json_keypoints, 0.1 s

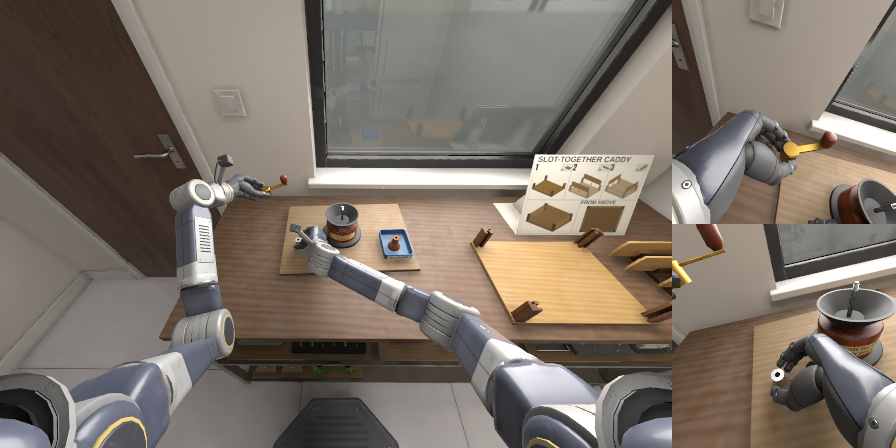R 615 125 61, 31 65 -69, 90 -44 0, 30, tips 15 24 124, 23 69 125, 6 69 125, -10 40 66, -21 39 60. L 692 231 218, 36 -68 -64, -88 -47 0, 20, tips 15 -28 124, 21 -64 126, 5 -62 125, -12 -57 122, -28 -59 109. Base. Head 0 46. Camera 115 1 667, 69 0 -72, 0 -100 0
{"right": {"points": [577.8, 46.9, 144.7, 593.1, 135.4, 61.3, 637.8, 113.8, 61.4], "thumb": [14.9, 24.0, 124.4], "index": [23.4, 68.6, 125.4], "middle": [6.1, 68.6, 125.3], "ring": [-10.1, 40.5, 65.8], "little": [-21.1, 39.1, 59.7]}, "left": {"points": [649.7, 312.8, 295.6, 674.7, 222.1, 218.5, 710.0, 240.7, 218.4], "thumb": [15.4, -28.3, 124.3], "index": [21.4, -64.0, 126.0], "middle": [4.6, -62.3, 125.2], "ring": [-12.2, -57.3, 122.0], "little": [-27.5, -58.8, 109.4]}, "base": [0.0, 0.0, 0.000], "head": [-0.001, 0.801]}

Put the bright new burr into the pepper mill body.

{"right": {"points": [578.8, 49.2, 141.0, 597.6, 136.0, 57.6, 635.2, 117.8, 57.6], "thumb": [14.9, 28.0, 124.4], "index": [23.5, 63.5, 125.4], "middle": [6.1, 63.6, 125.3], "ring": [-10.1, 40.4, 65.8], "little": [-20.7, 39.2, 59.7]}, "left": {"points": [649.4, 312.7, 296.0, 681.0, 225.3, 219.0, 703.3, 237.0, 219.0], "thumb": [18.7, -50.4, 117.2], "index": [20.3, -47.8, 120.4], "middle": [4.8, -56.4, 123.2], "ring": [-12.2, -57.8, 121.9]}, "head": [-0.002, 0.801]}
